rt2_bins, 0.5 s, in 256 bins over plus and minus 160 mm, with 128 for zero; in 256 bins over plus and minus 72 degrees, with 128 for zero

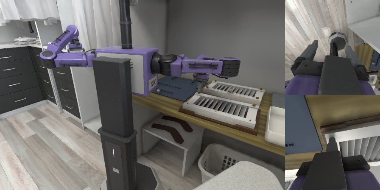R 411 -382 84, 0 0 -100, -17 -98 0, 0. L 147 536 290, 0 0 -100, 77 -64 0, 94. Base. Camera -744 -513 528, 81 43 -40, 46 -89 -2

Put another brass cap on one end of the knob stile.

0 138 131 139 128 128 128 176 128 128 128 128 128 128 0 128 128 128
